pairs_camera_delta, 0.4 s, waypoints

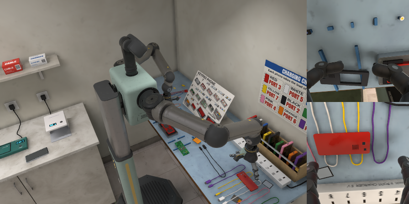R 516 364 1353, 9 80 60, -43 -51 75, 126, tips 0 -76 145, 23 103 129, 0 74 147, -23 103 129. L 103 85 1851, 3 81 59, 22 57 -79, 41, tips 0 30 129, 23 -103 129, 0 -28 130, -23 -102 129. Base. Camera 2066, -10 -80 -59

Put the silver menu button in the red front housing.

R: position x=+0 y=+0 z=+0 thumb thumb_x=+0 thumb_y=+0 thumb_z=+0 index index_x=+0 index_y=-1 index_z=+0 middle middle_x=+0 middle_y=+0 middle_z=+0 ring ring_x=+0 ring_y=-1 ring_z=+0 | L: position x=+10 y=-41 z=+48 rotation rx=-4.8 ry=-30.7 rz=-20.2 grip=-1 thumb thumb_x=+0 thumb_y=+0 thumb_z=+0 index index_x=+0 index_y=+0 index_z=+1 middle middle_x=+0 middle_y=+0 middle_z=+0 ring ring_x=+0 ring_y=-1 ring_z=-1 | base forward=+0 left=+0 turn_left=+0.0
